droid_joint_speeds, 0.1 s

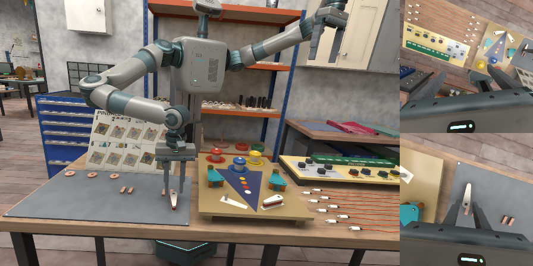R joints 51 53 -67 99 -114 85 64, 569 -357 48, 0 0 -100, -36 -93 0, 38. L joints 120 35 -97 83 -67 103 -130, 632 230 533, 0 0 -100, 0 -100 0, 128. Torso joints 833. Base. Camera 1130 -598 452, -82 48 -30, 48 87 7

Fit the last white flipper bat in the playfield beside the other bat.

[-0.08, -0.05, -0.03, -0.11, -0.08, -0.11, -0.04, 0.70, 0.00, 0.00, 0.00, 0.00, 0.00, 0.00, 0.00, 0.00, -0.001, 0.000, 0.000, 0.00]
